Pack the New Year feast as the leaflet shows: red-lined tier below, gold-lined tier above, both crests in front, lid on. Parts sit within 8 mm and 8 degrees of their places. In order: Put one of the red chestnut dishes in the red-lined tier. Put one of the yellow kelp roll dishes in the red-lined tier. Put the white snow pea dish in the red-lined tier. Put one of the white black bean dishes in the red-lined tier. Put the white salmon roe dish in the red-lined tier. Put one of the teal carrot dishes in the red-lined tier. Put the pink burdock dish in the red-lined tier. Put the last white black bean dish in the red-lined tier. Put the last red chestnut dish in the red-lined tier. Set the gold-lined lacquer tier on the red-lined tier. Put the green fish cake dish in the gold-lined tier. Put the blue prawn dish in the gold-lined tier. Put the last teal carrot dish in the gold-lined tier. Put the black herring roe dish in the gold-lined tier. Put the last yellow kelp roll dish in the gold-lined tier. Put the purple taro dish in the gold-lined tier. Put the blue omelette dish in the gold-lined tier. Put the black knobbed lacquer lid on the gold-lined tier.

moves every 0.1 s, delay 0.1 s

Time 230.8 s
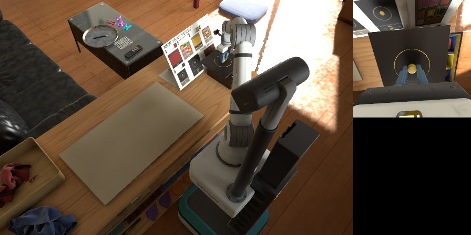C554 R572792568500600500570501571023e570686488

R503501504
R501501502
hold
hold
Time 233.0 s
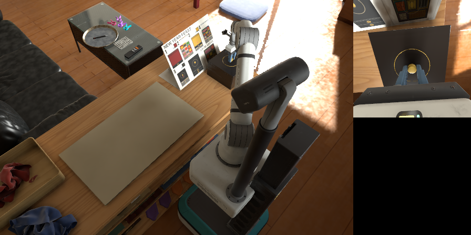C554 R584798574500600500571500571023e576692493

hold
hold
R500501500500500500517
hold
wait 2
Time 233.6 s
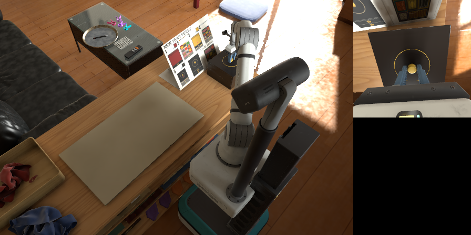C554 R584798574499600500571501571031e576693493

hold
hold
R500496500
R500491499500500499500
R501480499500500499540
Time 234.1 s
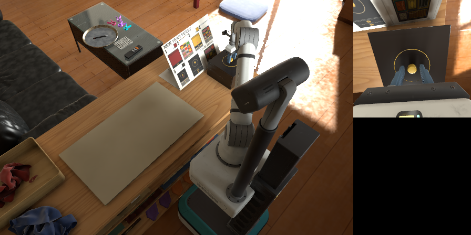C554 R584798574500600500571500571040e576693493

R501467498500500500540
R507458494500500500540
R514455486500500500540
R521460478500500500540
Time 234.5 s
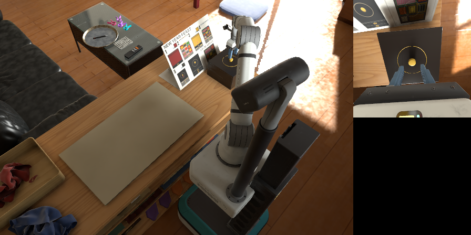C554 R585786573500600500571500571049e576687488

R525469474500500500540
R522479477499500500540
R516487484499500500534
R509493491
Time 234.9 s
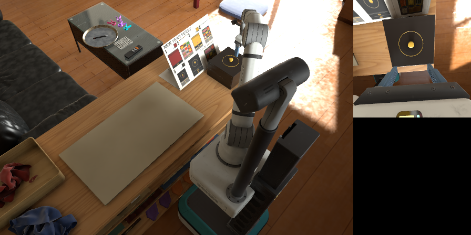C554 R595771563500600500571500571090e580676477

R504497496
hold
hold
hold
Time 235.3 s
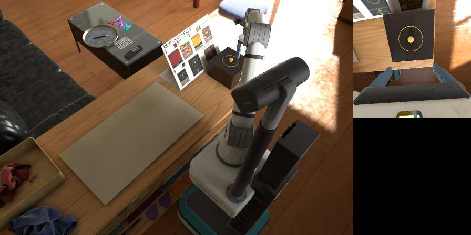C554 R596770561500600500571500571110e580675476

hold
hold
hold
hold
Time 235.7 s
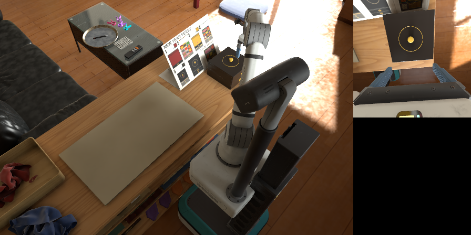C554 R596770561500600500571500571110e580675476

hold
hold
hold
